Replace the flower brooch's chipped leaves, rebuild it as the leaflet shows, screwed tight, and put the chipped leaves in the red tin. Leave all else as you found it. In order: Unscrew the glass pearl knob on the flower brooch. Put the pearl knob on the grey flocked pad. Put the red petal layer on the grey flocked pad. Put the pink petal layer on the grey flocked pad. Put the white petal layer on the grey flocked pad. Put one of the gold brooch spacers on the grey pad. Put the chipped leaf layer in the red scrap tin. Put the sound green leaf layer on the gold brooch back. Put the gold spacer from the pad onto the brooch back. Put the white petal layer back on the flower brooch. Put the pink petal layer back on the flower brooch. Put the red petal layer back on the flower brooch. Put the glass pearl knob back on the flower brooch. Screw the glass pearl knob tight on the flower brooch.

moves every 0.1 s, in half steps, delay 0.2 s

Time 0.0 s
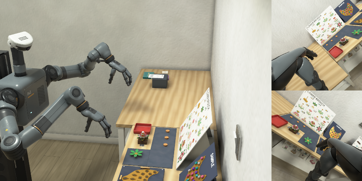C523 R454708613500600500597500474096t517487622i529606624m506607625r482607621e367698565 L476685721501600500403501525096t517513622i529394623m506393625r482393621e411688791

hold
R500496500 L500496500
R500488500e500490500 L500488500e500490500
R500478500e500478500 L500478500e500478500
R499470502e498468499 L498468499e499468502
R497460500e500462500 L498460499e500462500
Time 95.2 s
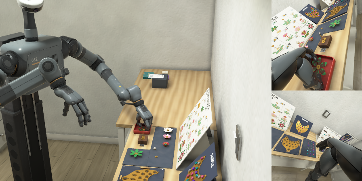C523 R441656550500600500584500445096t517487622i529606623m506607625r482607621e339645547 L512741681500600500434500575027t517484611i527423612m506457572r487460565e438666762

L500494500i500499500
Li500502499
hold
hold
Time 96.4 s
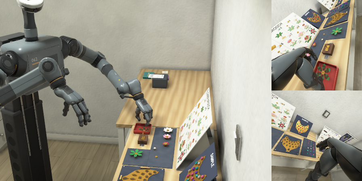C523 R441656550500600500584500445096t517487622i529606623m506607625r482607621e339645547 L511728676500600500435500576036t517490613i527418614m506456574r487459567e440662764

L489498416500506500500
L487498409500508500500
L485500405500508500500
L484500402498508499500
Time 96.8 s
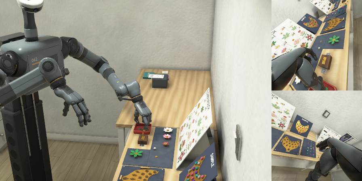C523 R441656550500600500584500445096t517487622i529606623m506607625r482607621e339645547 L508726659500600500439500579036t517490613i527418614m506456574r487459567e445668755

L484500402498508499500
L485500405500508500500
L487500412500506500500
L487502419500506500500
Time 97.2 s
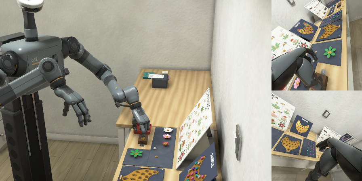C523 R441656550500600500584500445096t517487622i529606623m506607625r482607621e339645547 L505726638500600500444500583036t517490613i527418614m506456574r487459567e450675740

L489518430498506499500
L492532443498506499500
L494538461
L495534476
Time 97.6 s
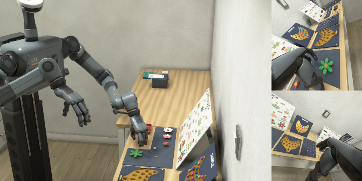C523 R441656550500600500584500445096t517487622i529606623m506607625r482607621e339645547 L502729621500600500448500585036t517490613i527418614m506456574r487459567e454678725

L498520489
hold
hold
L499510502500502500500t500499500i500501500
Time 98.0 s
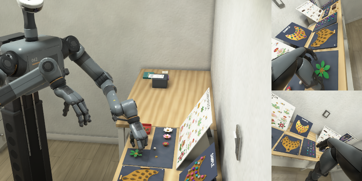C523 R441656550500600500584500445096t517487622i529606623m506607625r482607621e339645547 L502735616500600500449500586036t517490613i527418614m506456574r487459567e453680719

L499520502t500499499i500501499
L499522502
L499520502
L499518502
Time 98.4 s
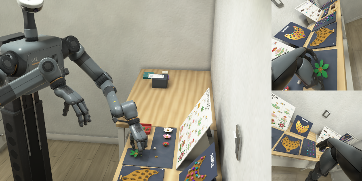C523 R441656550500600500584500445096t517487622i529606623m506607625r482607621e339645547 L502738616500600500449500586035t517489613i527419614m506456574r487459567e453681719

L500514503
L500506503
L500502500
L500500500
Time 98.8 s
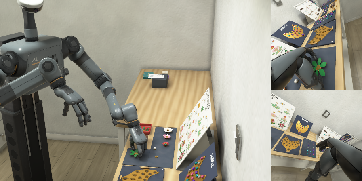C523 R441656550500600500584500445096t517487622i529606623m506607625r482607621e339645547 L501741616500600500449500586034t517489612i527419613m506456574r487459567e452682718

hold
Lt500497496i500503496
Lt500492495i499508495
Lt500488496i499511496
Lt500489499i499511499
Lt500494500i499505500
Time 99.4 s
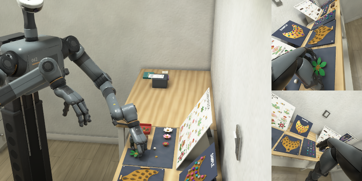C523 R441656550500600500584500445096t517487622i529606623m506607625r482607621e339645547 L501742616500600500449500586029t517486609i527423610m506456574r487459567e452682718

Lt501499499i500501499m500500499r500500499
Lt501498499i500502499m500500497r500500497
Li500502499
Lm500500497r500500497
